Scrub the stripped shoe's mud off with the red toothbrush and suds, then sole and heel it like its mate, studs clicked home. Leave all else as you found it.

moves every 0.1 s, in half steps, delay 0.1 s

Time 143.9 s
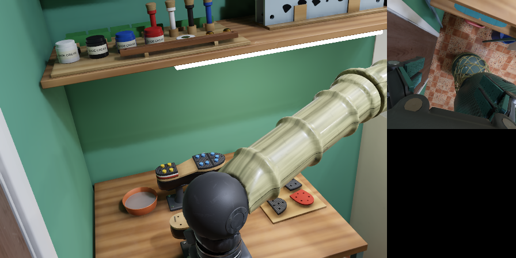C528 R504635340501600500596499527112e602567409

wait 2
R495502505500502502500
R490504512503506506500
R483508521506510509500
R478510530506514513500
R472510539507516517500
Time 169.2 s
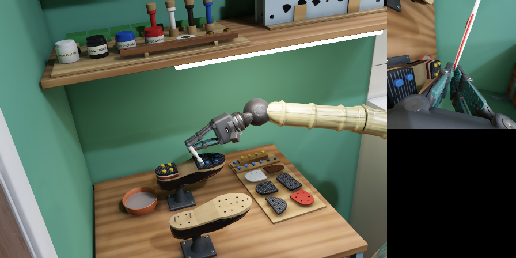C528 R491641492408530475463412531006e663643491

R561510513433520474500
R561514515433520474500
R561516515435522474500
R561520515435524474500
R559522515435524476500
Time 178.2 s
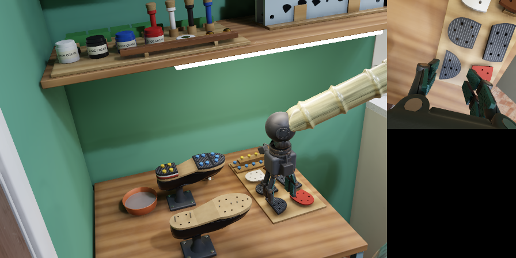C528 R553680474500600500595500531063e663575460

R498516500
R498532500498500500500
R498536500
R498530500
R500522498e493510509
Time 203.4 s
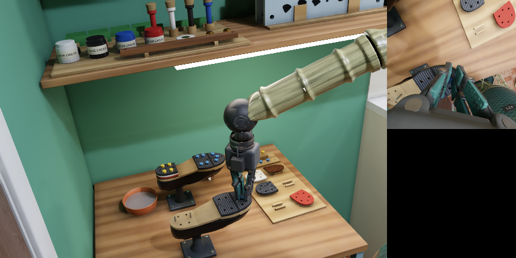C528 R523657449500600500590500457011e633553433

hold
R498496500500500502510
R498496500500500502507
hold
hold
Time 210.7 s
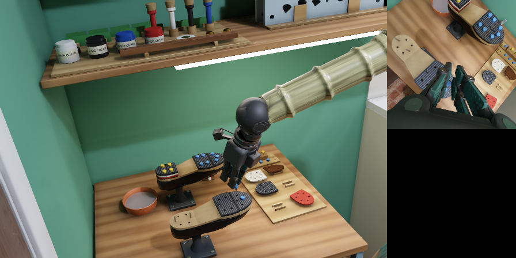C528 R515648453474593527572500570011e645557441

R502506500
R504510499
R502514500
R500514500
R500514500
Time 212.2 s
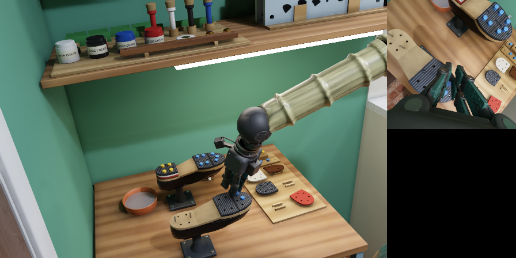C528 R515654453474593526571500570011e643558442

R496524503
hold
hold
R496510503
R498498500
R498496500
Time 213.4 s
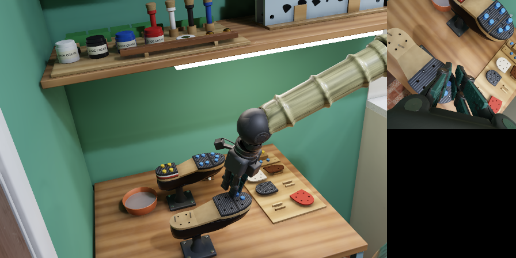C528 R515654453474593527572500570016e643558442

hold
hold
hold
R500488502500498498500
R501476508500494498500
R505474532499488496500e521522527
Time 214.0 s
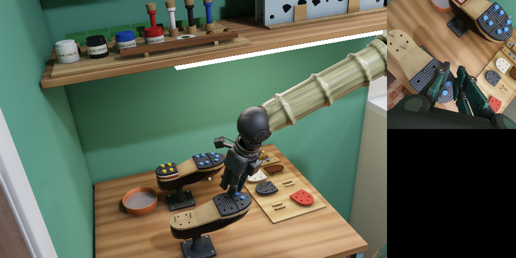C528 R515652453474593526571500571018e644558442

R509482557497480492500e524540549
R515498583496474490500e526552563
R519510596496470488500e525560567
R524522598496468488500e520566564
R526532597498466488500e517566558
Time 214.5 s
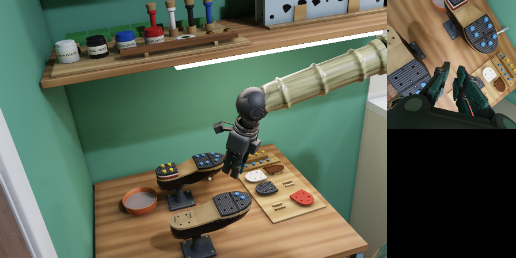C528 R519650473477596518553497585019e651573458

R525542593498466486500e509564555
R523546592498466486500e502562550
R518552590498466488500e495562547
R514554589498468488500e487562543
R506554588498468488500e474562539
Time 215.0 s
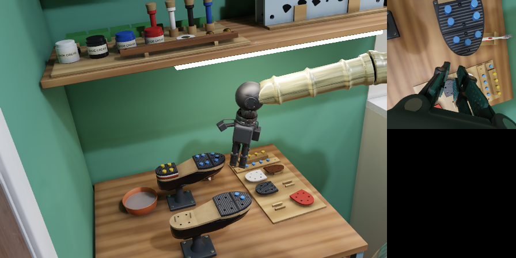C528 R525663499484598508522495597019e651591472

R498554587498468488500e463562536
R490552591498468488500e450560532
R484548592498468488500e438558528
R476540589498468488500e427556522
R473532583498470488500e421552515
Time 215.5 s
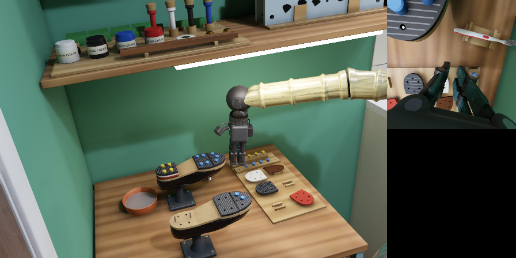C528 R523676524494600501491499600019e637608481

R474524565500476490500e430542507
R479514544501484494500
R487504522
hold
hold
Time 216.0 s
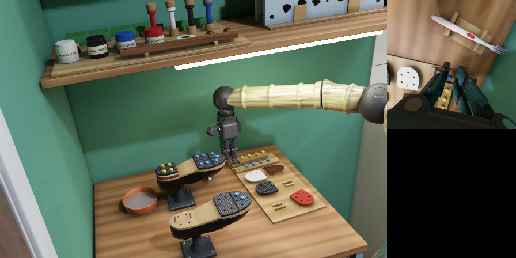C528 R518681537501600499475501597019e625615482

R500498498502500500500
R500500500
R504512501
R509524503
R509526503
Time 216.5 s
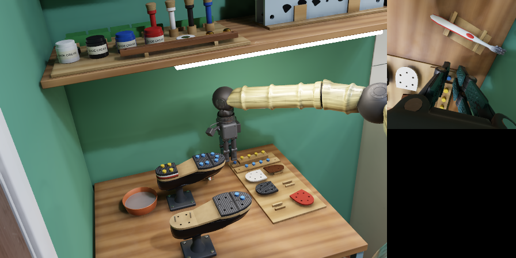C528 R519683537501600500475500597019e626615482

R504520501
R500512498
R500508498
hold
hold
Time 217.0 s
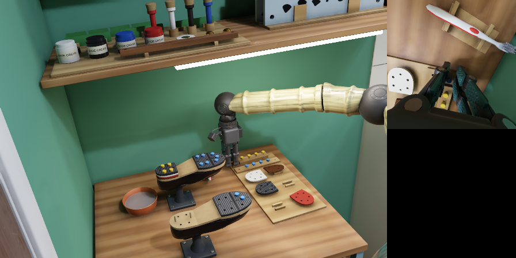C528 R520687537501600500475500597018e626617483

R498500500500500500482
hold
hold
hold
hold
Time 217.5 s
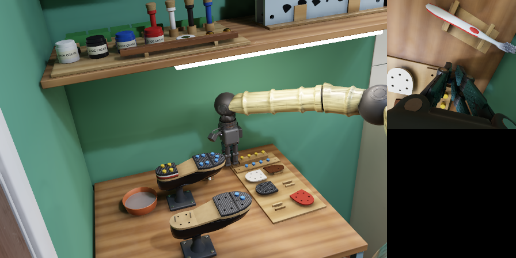C528 R520687538501600500475500597011e626617483

hold
R502484498500498500500
R503470491e512488496
R505464469500494500500e522480497
R510466446500488500500e533470493
R512460423500482500500e543460489
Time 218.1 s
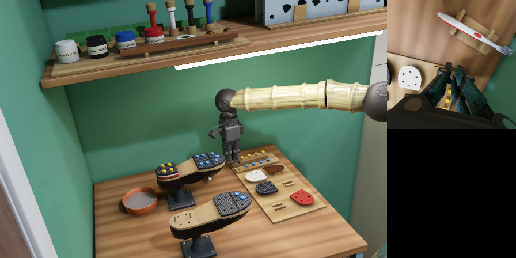C528 R521681531501600500470500595011e631612482

R516454408498480500500e547458489
R517452400498478500500e546456485
R516454398498478500500e542460483
R512454399498480498500e534462483
R510452399498480498500e528464483
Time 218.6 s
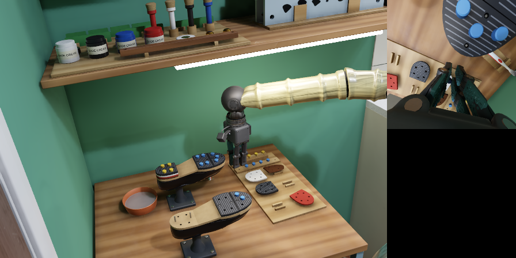C528 R525668505500600501452499588011e642600477

R510452399498478498500e525464482
R508452399498478500500e521464480
R504452398498480500500e515466479
R502454398498480498500e509468480
R498454397498480498500e503470479
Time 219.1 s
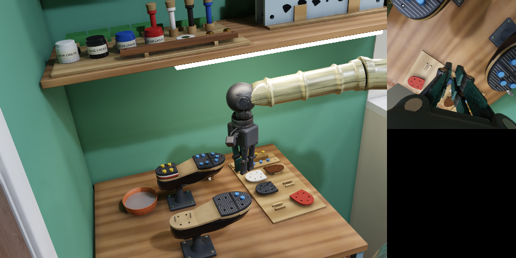C528 R527656477500600501436499576011e648590472

R494458396498482500500e495470481
R489464394500482500500e487472480
R483472393498480500500e477474481
R472486397498482500500e463480484
R465498406498484498500e453486485
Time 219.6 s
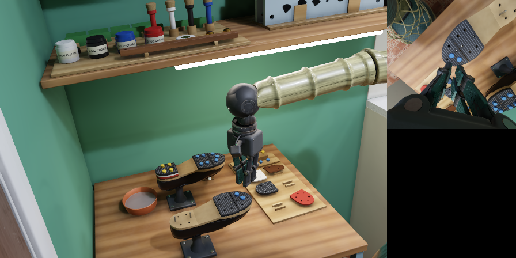C528 R524648448500600501423499564011e643582466

R468510426498486498500e454494491
R474514451498490500500e467500495
R486508478e484502499
R495502493e496502501
Re500500502
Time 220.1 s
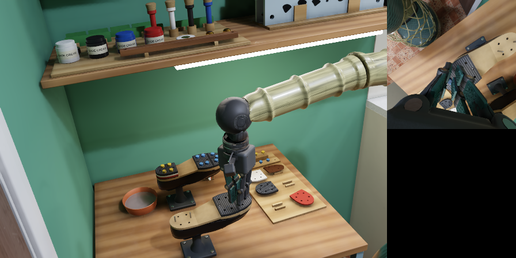C528 R518650437500600500419500558011e635581465

hold
R500502500
R500504500
R498506500
R498508500
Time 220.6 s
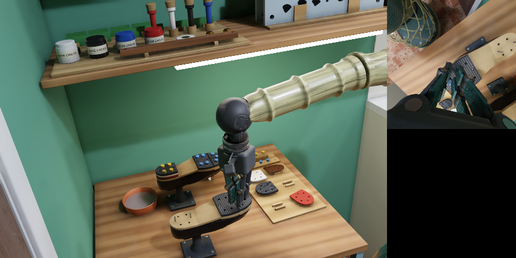C528 R518650437500600500419500558011e635581465

R500512500
R500512500
R500512500
R500512500
R500512500
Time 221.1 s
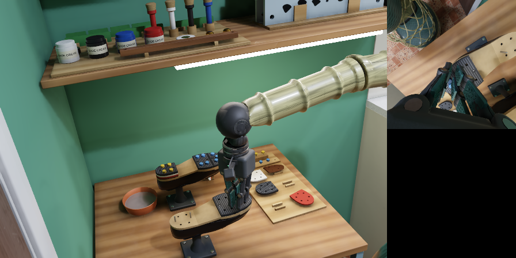C528 R518654437500600500419500558011e635582465

hold
hold
hold
R500508500
R498518500e495510507
R498522500e495512507
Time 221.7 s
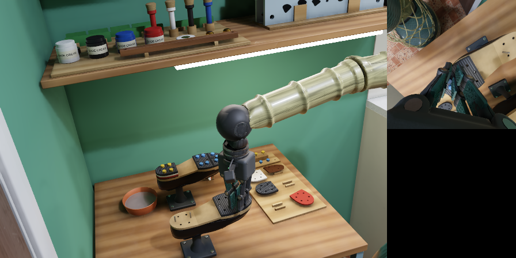C528 R518656437500600500419501558011e634584466

R498520502e497508505
R496520503e499508506
Re499510506
R496520503
hold
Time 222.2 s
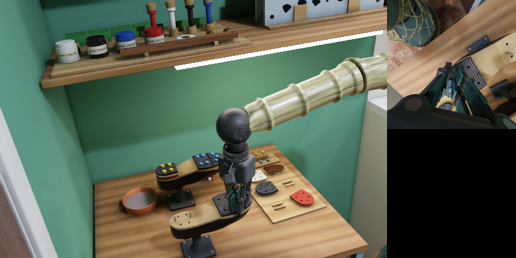C528 R518657436501600501419500558011e634583466

R496518503
R498508500
R498498500
R498496500
hold
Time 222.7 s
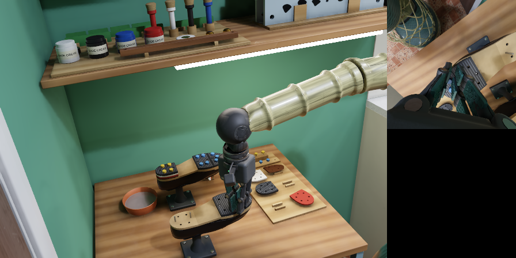C528 R518657437501600500419501558011e634584466

hold
R498496500502500500510
R498496500502500502507
hold
hold
hold
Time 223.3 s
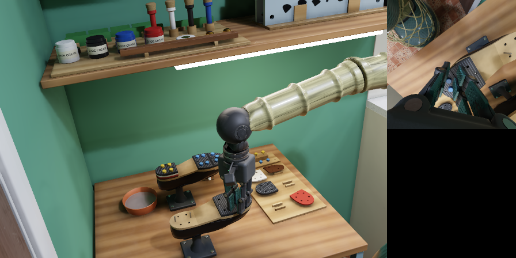C528 R518656437500600501419500558018e635583465

hold
R500486502
R500474510498500500500e507500503
R501472534e514510510
R502482564496498501500e521520517
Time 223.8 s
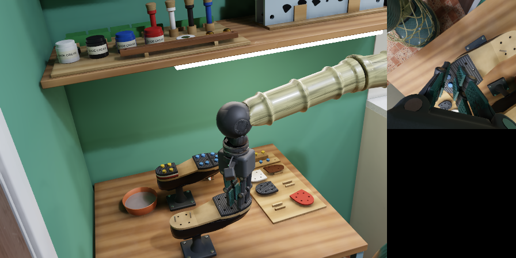C528 R518652438500600500419500558018e635583466

R506492590494500503500e528530524
R510500604495500505500e531534528
R513510607497500505500e529540530
R515518607496500503500e527542528
R517524605496500503500e524542526
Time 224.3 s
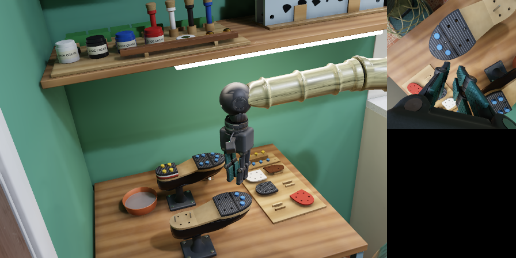C528 R521653467497600495418500558018e644593474

R517528605497500505500e524544526
R518534602495500505500e520544525
R520540602494500503500e518548525
R520542600497500505500e516548524
R519548596497500505500e512548522
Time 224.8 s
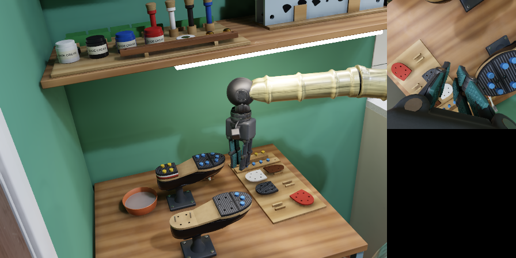C528 R526662496493599489418500558018e649606481

R519550594496500503500e507550521
R519552594496500503500
R516554591497500505500
R513552583497502505500
R508544565496502503500e492542513
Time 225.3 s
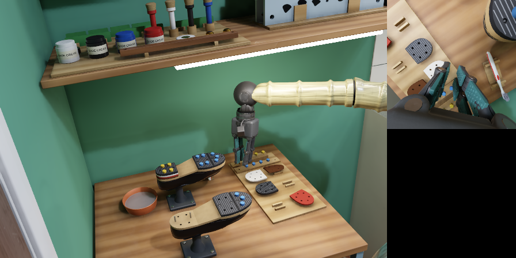C528 R531676522489598484419500558018e649619486

R503530544498500502500
R501514522
R499502506
hold
hold
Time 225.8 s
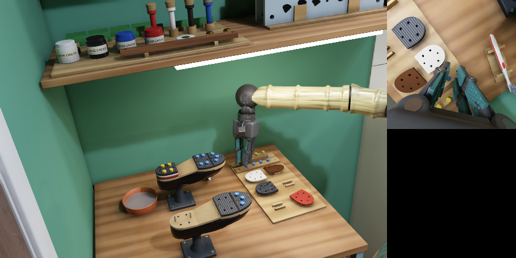C528 R531680528488598483418500558018e648624487

R500510498
R502520498
R500524500
R500520500
R500512500
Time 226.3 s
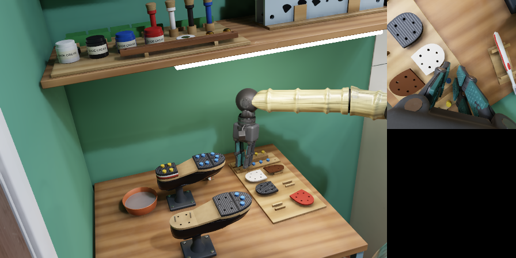C528 R531685528488598483418500558018e648625488

R500506500
hold
R500502498500500500482
hold
R500500500
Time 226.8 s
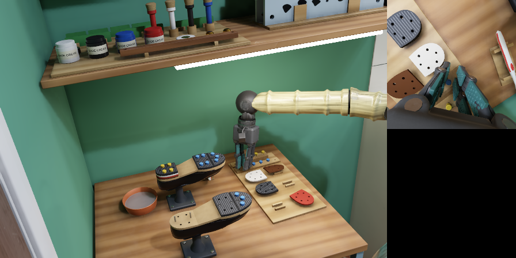C528 R531686528488598483418500558012e649626488

hold
hold
hold
R500484498
R499470494e504492497
R500466472
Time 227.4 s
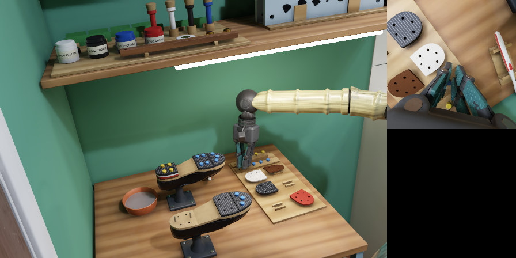C528 R531683527488598483419500558011e649624488

R500470447
R496464424e521470491
R492456408e519468489
R489456403e514462486
R486454401e508466487
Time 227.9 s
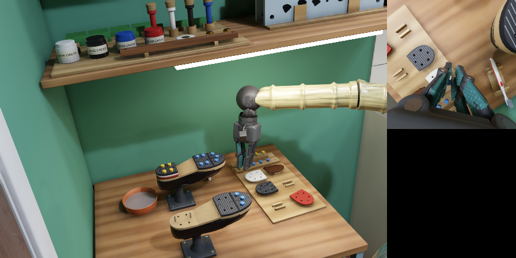C528 R530674509488598484419500558011e653618486

R482452402
R479450404
R475450405e487462484
R473450405e483464484
R471450407e479462483
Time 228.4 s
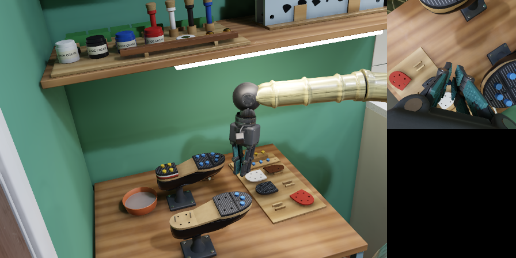C528 R524660480488598484419500558011e652605480

R469450408e473462480
R465452406e466462479
R461456409e460462478
R454466412e454466479
R451478419e448474480
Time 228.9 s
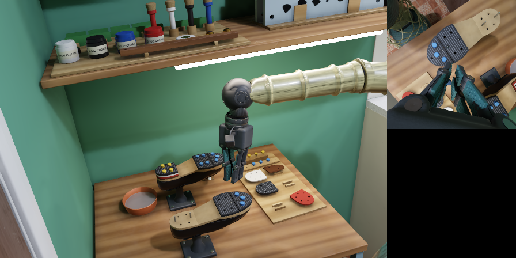C528 R515648455489598484418500558011e642594474

R458496438e455486487
R467508461
R483510482
hold
R500500500
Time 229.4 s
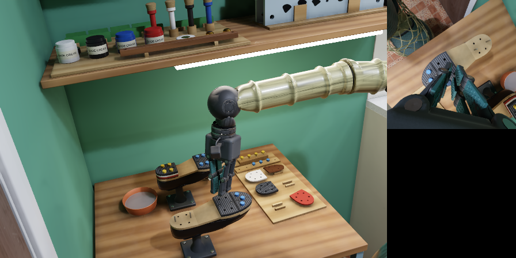C528 R508648445489598483419500558011e634592472

hold
hold
R500504500
R502508500
R500512500
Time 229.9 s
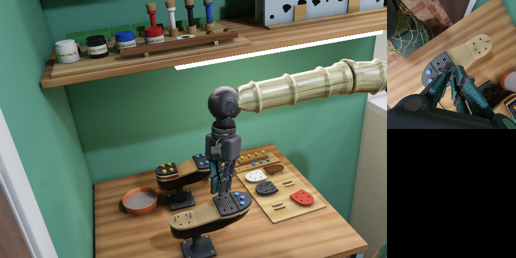C528 R508649445488598483418500558011e634592472

R500512500
R500512500
R500512500
R500512500
R500510498
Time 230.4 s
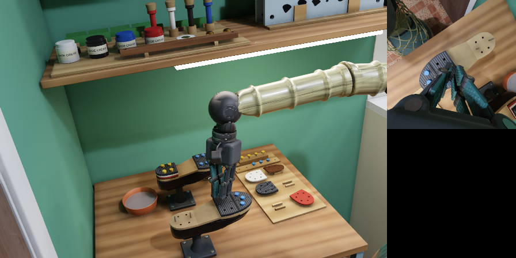C528 R508653445488598483418500558011e634593473

R500506498
R500504500
hold
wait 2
R498508498
R496518499e497510507
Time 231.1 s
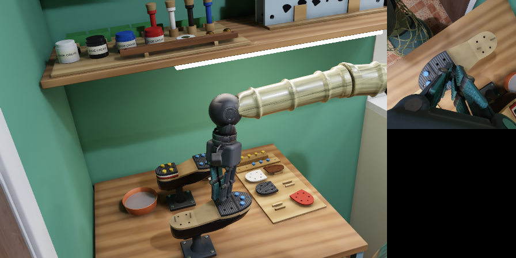C528 R508654445488598483419500558011e634594473

R498522498e497514509
R496522499
hold
hold
R496508501
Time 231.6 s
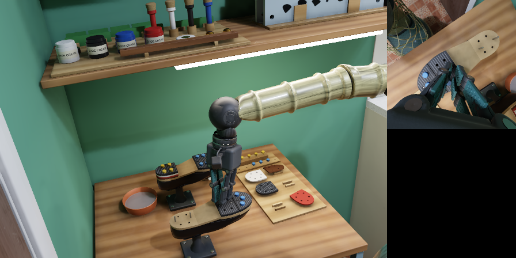C528 R508655445489598484419500558011e633594473

R498498500
R498494500
hold
hold
R498494498500500502510
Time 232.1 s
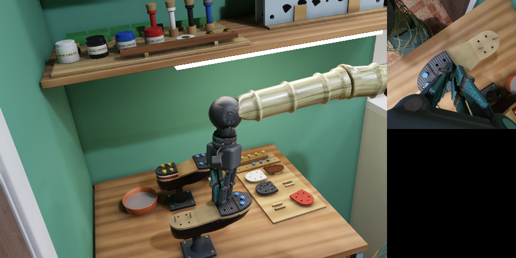C528 R508655445489598483419501558011e634594473

R498494498500500502507
hold
hold
hold
hold
